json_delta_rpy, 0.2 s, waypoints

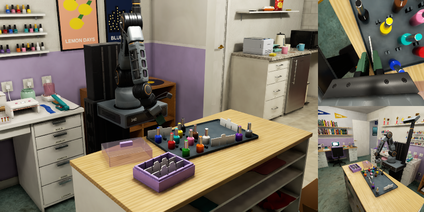R 351 -9 87, 15 47 -87, 95 -31 -1, 14. Base. Camera 1461 -971 622, -72 62 -30, 65 76 0

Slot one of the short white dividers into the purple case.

{"arm": {"position": {"x": 0.0, "y": 0.0, "z": -18.1}}, "base": {"forward": 0.1, "left": 0.0, "turn_left": 0.0}}
